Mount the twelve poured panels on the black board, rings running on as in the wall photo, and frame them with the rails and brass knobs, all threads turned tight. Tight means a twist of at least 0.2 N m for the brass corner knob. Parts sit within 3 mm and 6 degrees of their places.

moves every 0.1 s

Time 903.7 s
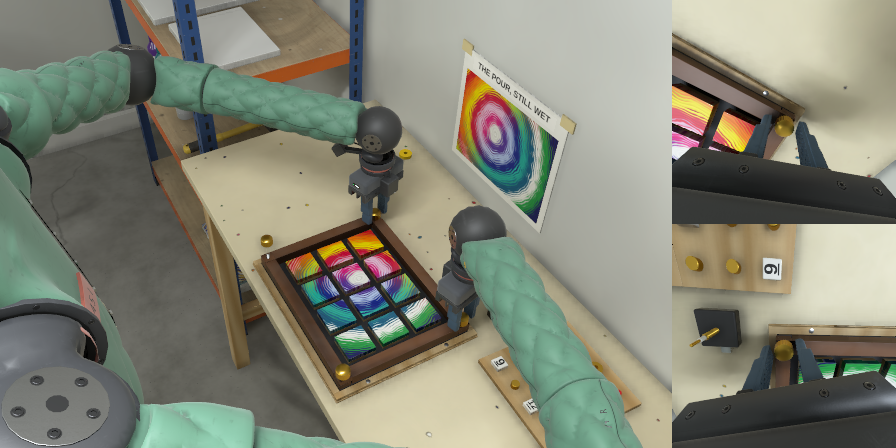C544 R554750442500600499426500433035e567674318 L518749510500600500571500571035e395683541

hold
hold
hold
R500499498501497500500 L499498499500504500500
R500499499501480500500 L499498499500524500500
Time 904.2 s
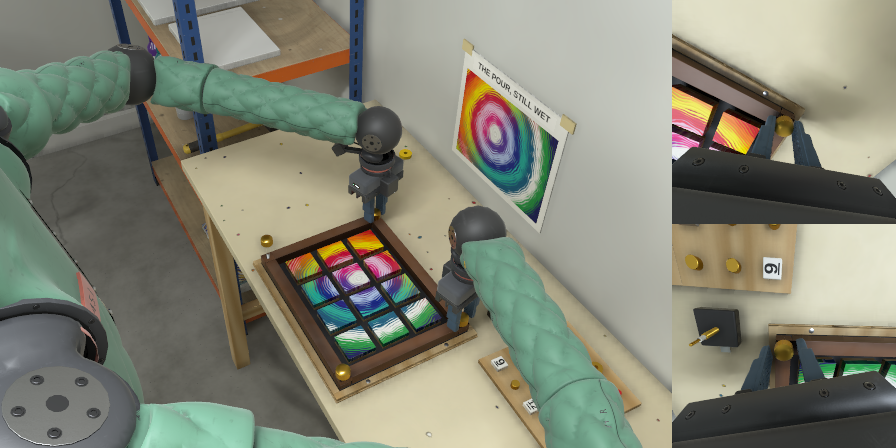C544 R554750442500600500427500431035e567674318 L518749510500600500572500569024e395683541

R500499499500461500500 L500498499500545500500
R499498499500452500500e504487509 L500498499500555500500e509489503
R499498499500451500500 L500498499500556500500
R500498499500451500500 L500498499500556500500
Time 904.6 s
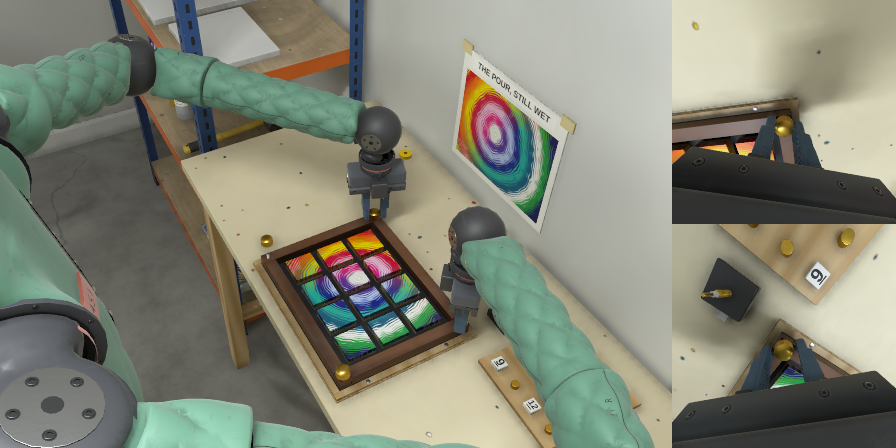C544 R554750442500600500484500401035e569669319 L518749510500600500600500502024e396678543

R500499499500451500500 L500498499500556500500e509491502
R500498499500451500500 L500498499500557500500
R500498498500450500500e503488506 L500498499500558500500
R500498498501451500500 L500498499500557500500
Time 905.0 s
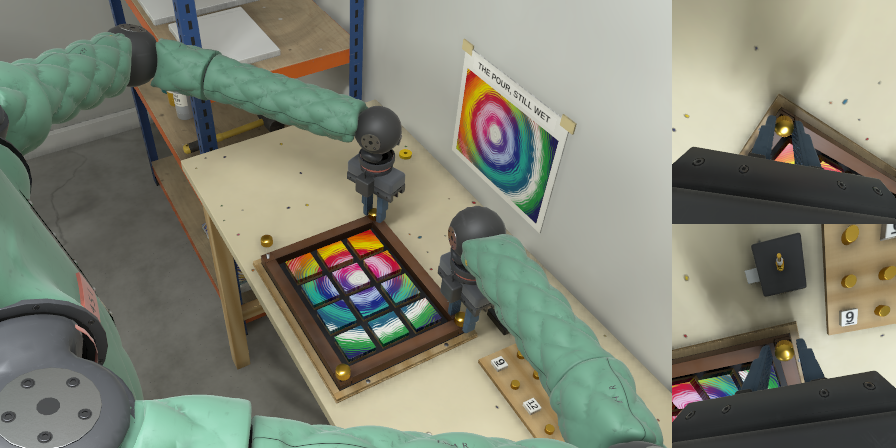C544 R554750442500600500554499416035e571664321 L518749510500600500567500426024e397674545

R500498499501452500500 L500498499500556500500e510491501
R499499499500451500500 L500498499500556500500
R499499499500450500500 L500498499500557500500
R499499498500460500500 L500498499500557500500e509492501
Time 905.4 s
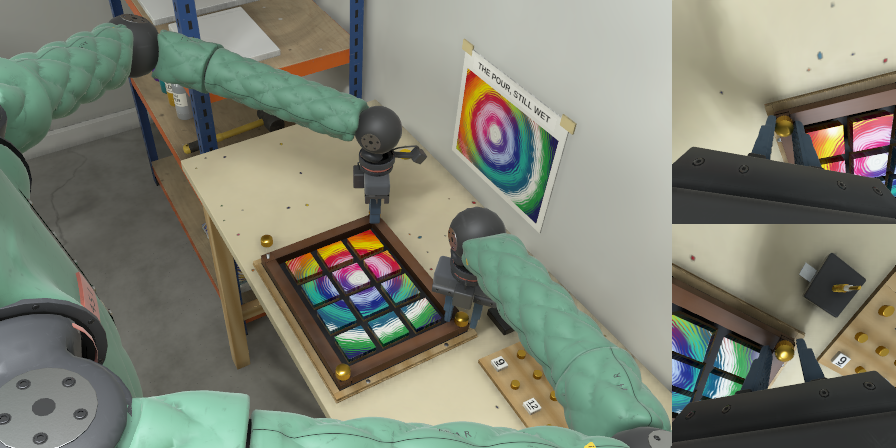C544 R554750442500600500597500474035e572659322 L518749511500600500490500401024e398670546

R500497499500480500500 L500498499500556500500
R500498499 L500498499500556500500
L500498498500556500500e509493500
L500498498500557500500
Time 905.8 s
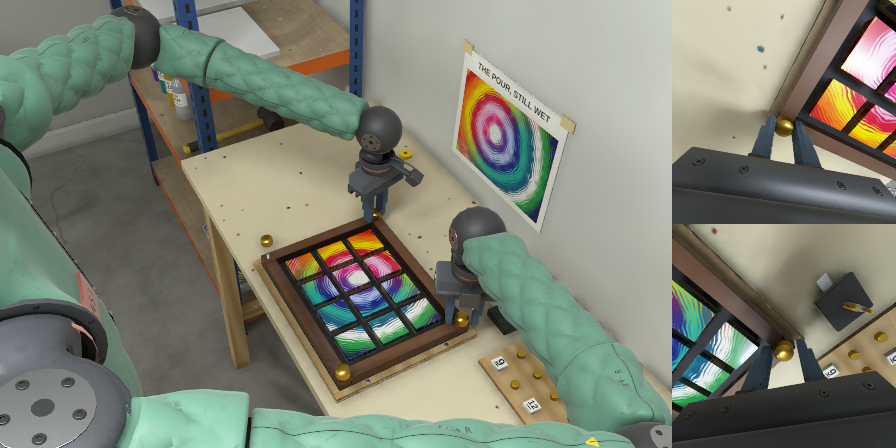C544 R554750442500600500600500492035e572658322 L518749511500600500420500441024e400665547

L500498498500557500500
L500498498500556500500e509493500
L499498498500556500500
L499498499500557500500
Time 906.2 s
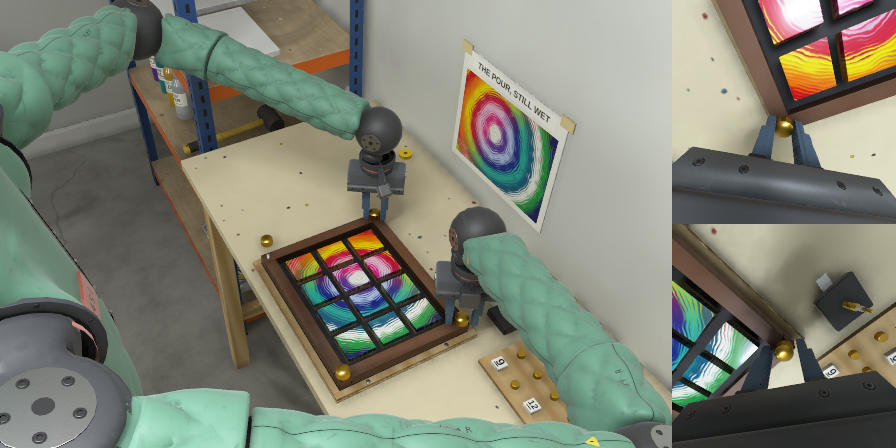C544 R554750442500600500600500491035e572658322 L518749510500600500402500521023e401661547

L500498499500557500500e509494500
L500498499500558500500
L500498499500557500500
L500498499500556500500e509495499
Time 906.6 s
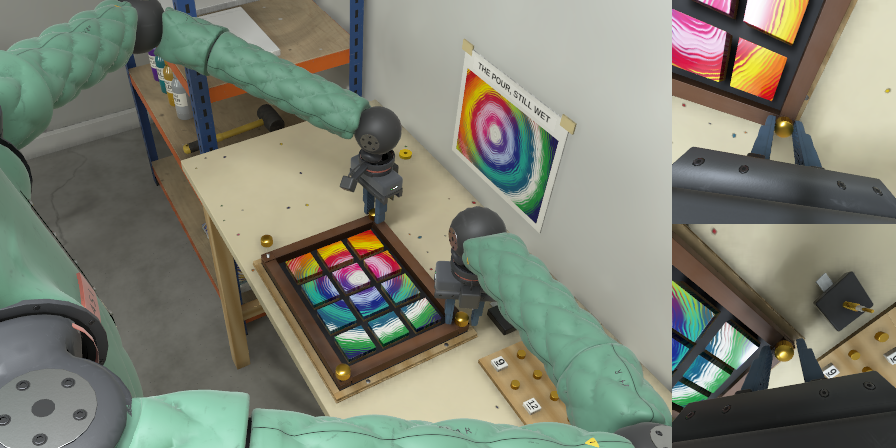C544 R554750443500600500600500491035e572658322 L518749510500600500451500587025e402658548

L500498499501539500500
L499498499501519500500
L499498498500507500500
L499498499500503500500
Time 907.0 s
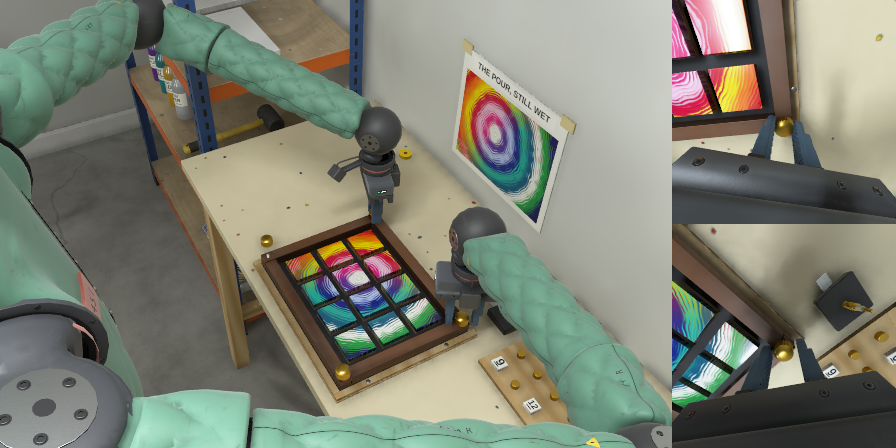C544 R554750442500600500600500491035e572658322 L518749511500600500485500599024e403656548

hold
hold
R499499498500500500465 L499498499500501500511
hold
hold
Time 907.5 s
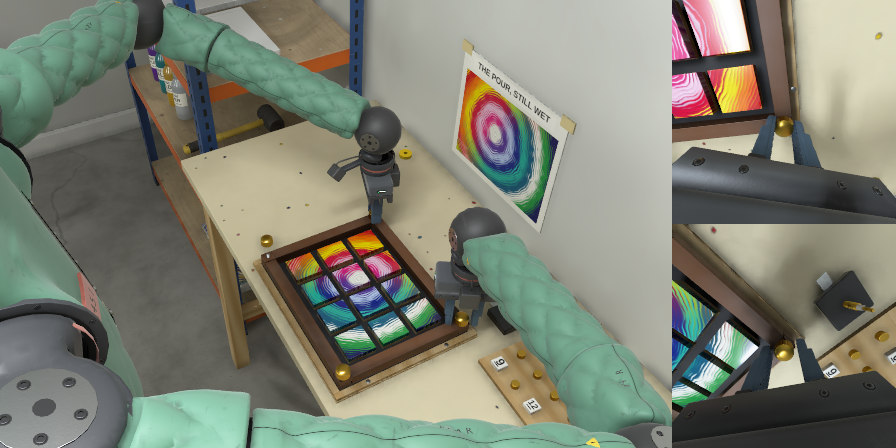C544 R554750442500600500600500491032e572658322 L518749511500600500486500599031e402656548

hold
hold
hold
R500498499500508500500 L500498498500492500500
